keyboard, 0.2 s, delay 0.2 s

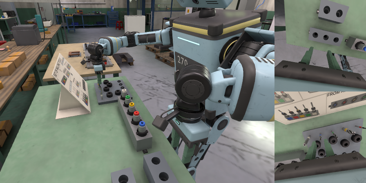R -245 447 951, 0 100 0, -32 0 95, 27. L 122 355 309, 0 100 0, -31 0 95, 46. Base. Camera 1413, 0 48 88, 100 -1 0

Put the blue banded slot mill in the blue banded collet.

-
